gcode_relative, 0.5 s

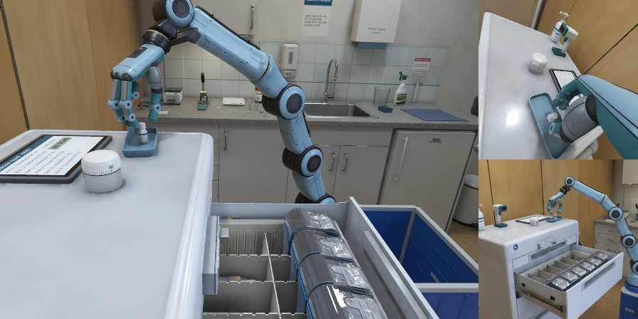R 807 400 1300, -3 4 -100, 69 73 1, 38, tips 18 29 148, 28 83 149, 7 85 149, -12 48 74, -26 47 67. Camera 617 1155 1515, -5 -92 -39, -100 4 3

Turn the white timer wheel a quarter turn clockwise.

G91 G1 X10.0 Y77.7 Z15.1 A15.6 B10.1 C-1.6 S75.8
M100 (thumb) -0.2 -16.0 0.0
M100 (index) 0.2 16.5 0.0
M100 (middle) -0.1 15.7 0.0
M100 (ring) 0.1 0.0 2.7
M100 (little) 0.2 -0.1 2.8
